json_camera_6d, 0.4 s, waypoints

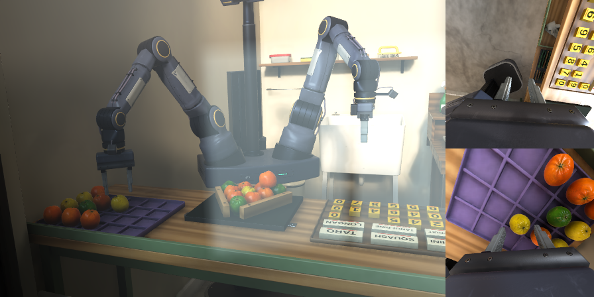R -328 129 1279, 5 98 20, -96 10 -27, 61. L 475 -36 1368, 5 98 20, -30 21 -93, 36. Base. Camera 443, -5 -98 -20
{"right": {"position": [-0.328, 0.129, 1.279], "rotation": [0.284, 0.175, -0.943, -0.958, 0.101, -0.270], "gripper": 0.061}, "left": {"position": [0.475, -0.036, 1.368], "rotation": [0.952, 0.016, -0.305, -0.302, 0.208, -0.930], "gripper": 0.036}, "base": [0.000, 0.000, 0.000]}

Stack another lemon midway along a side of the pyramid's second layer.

{"right": {"position": [-0.327, 0.166, 1.288], "rotation": [0.284, 0.176, -0.943, -0.958, 0.102, -0.269], "gripper": 0.057}, "left": {"position": [0.475, -0.036, 1.368], "rotation": [0.952, 0.016, -0.305, -0.302, 0.208, -0.930], "gripper": 0.036}, "base": [0.000, 0.000, 0.000]}
